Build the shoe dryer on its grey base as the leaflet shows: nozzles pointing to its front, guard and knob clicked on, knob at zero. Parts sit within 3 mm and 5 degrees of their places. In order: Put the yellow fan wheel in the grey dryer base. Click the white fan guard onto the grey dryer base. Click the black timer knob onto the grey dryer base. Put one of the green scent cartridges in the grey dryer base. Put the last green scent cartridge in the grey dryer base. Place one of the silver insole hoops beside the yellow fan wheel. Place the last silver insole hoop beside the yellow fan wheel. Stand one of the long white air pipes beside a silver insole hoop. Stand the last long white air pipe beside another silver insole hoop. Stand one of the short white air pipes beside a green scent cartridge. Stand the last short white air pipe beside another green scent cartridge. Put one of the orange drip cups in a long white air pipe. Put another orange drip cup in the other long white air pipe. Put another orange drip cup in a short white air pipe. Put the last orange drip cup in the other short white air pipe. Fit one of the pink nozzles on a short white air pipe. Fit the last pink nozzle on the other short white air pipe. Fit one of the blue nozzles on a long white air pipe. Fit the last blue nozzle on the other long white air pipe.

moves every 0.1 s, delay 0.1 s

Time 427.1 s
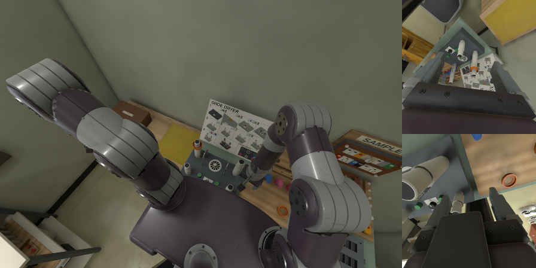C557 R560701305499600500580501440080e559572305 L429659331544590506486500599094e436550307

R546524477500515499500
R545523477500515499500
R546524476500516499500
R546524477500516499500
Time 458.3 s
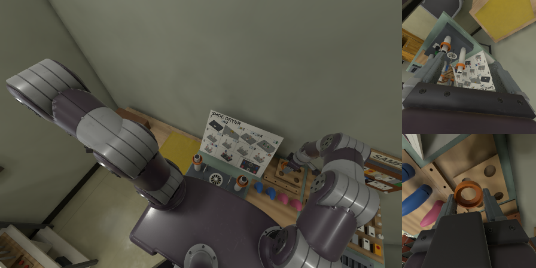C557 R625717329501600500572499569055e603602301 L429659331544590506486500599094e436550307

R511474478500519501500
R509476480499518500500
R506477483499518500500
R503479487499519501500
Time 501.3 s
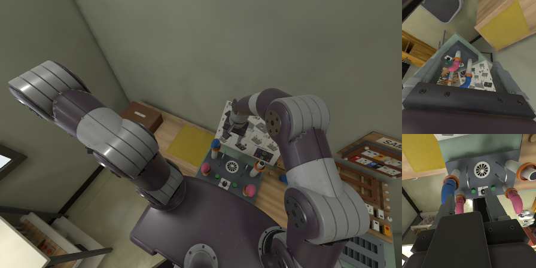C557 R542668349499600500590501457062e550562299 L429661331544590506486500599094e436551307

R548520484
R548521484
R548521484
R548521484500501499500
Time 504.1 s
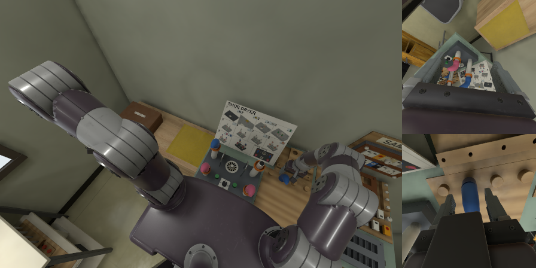C557 R626729324500600499589500455062e605612298 L429661331543590506486500599094e435551307

R500519499
R500514499
R500508499
R500503499
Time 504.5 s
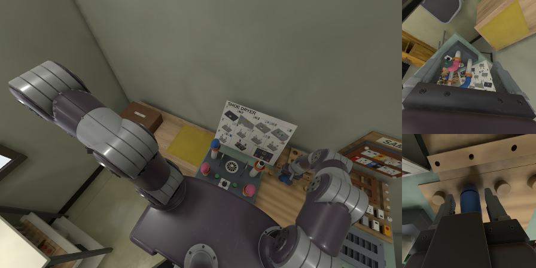C557 R626740324500600499589500455062e605621298 L429661331543590506486500599094e435551307

hold
R500499499501500500460
R500499499501500500460
R500499499500500500460
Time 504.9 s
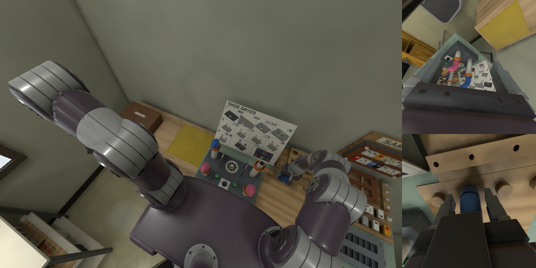C557 R626741324500600500589500455054e605622298 L429661331543590506486500599094e435551307

R500499499500500500490
R500499499500500500490
R500499499500500500490
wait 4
R500486499
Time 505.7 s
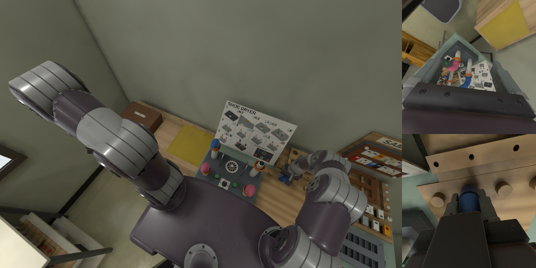C557 R626741324500600500589500455040e605622298 L429661331543590506486500599094e435551307

R499471499
R494461499
R487455500
R479454500499501501500
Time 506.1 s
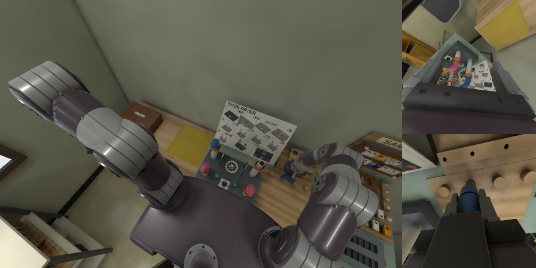C557 R624728324501600501589500455040e605611298 L429661331543590506486500599094e435551307

R472456500499502501500
R469456500
R469457500499501501500
R469457500
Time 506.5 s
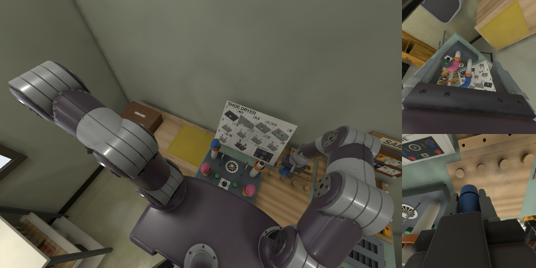C557 R613708325501600500588499453040e597590299 L429661331543590506486500599094e435551307

R468457500
R467458501
R466460500
R464462500
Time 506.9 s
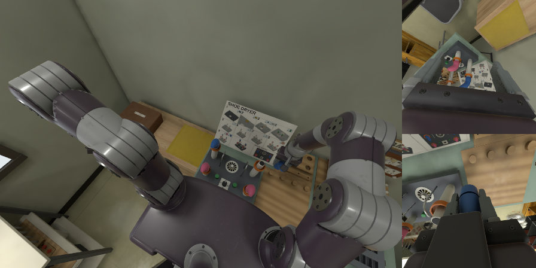C557 R599690326501600500588499453040e586572297 L429661331543590506486500599094e435551307

R463467501
R465479501500499501500
R469493500
R478504500
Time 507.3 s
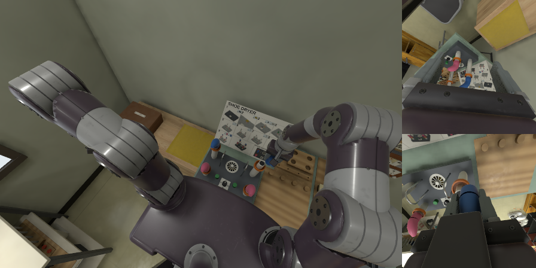C557 R584678326501600500589499454040e575561293 L429661331544590506486500599094e436551307

R488511500
R495509499500499501500
hold
hold
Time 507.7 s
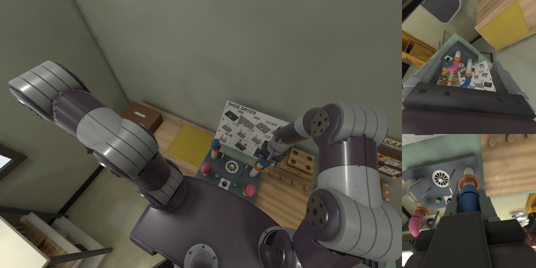C557 R579682326500600500589500454040e571562295 L429661331543590506486500599094e436551307

hold
hold
hold
R500501499
R499502498
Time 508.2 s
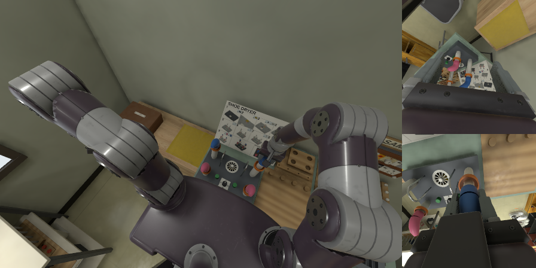C557 R579682327500600500589500454040e571562295 L429661331544590506486500599094e436551307

R499503498
R500503499
R501504499
R501505499
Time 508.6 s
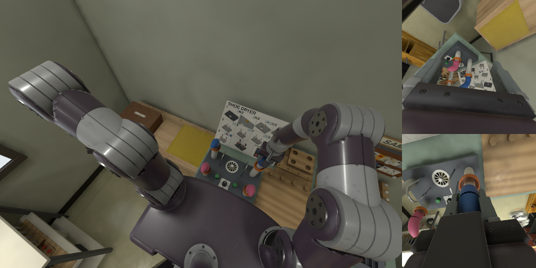C557 R578683326500600500589500454040e571563296 L429661331544590506486500599094e436551307

R501505499
R501505498
R501505498
R500505499
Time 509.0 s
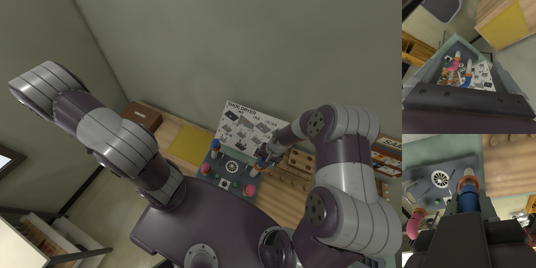C557 R578686326500600500589500454040e571565297 L429661331544590506486500599094e436551307

R500505499
R501505498
R501505499
R501505499
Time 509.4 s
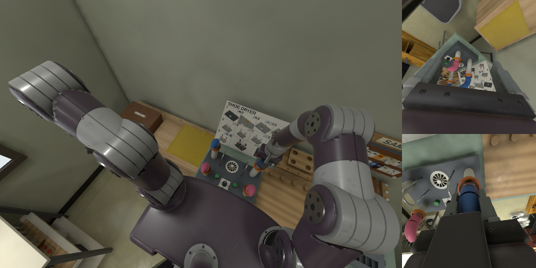C557 R578688326500600500589500454040e572567298 L429661331544590506486500599094e436551307

R501505499
R500504499
R500499498
hold
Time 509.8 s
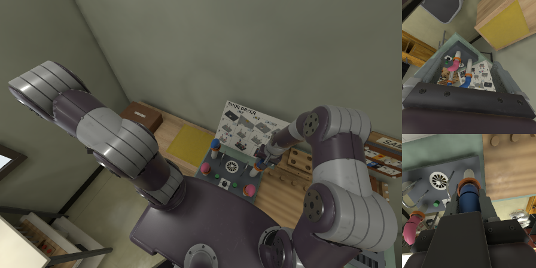C557 R578690327500600500589500454040e572568299 L429661331544590506486500599094e436551307

hold
hold
hold
hold
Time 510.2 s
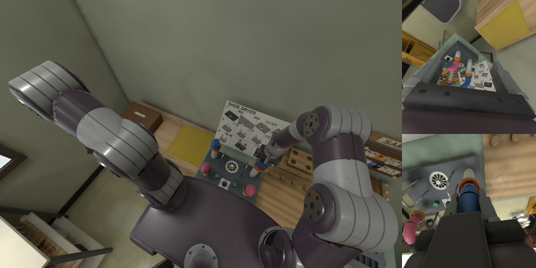C557 R578689326500600500589500454040e572568299 L429661331544590506486500599094e436551307

hold
R501500499500500500525
hold
hold
hold
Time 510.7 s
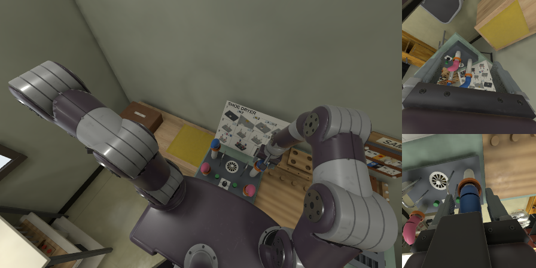C557 R578690326500600500589500454065e572568299 L429661331544590506486500599094e436551307

R500499499
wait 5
R501500498
hold
hold
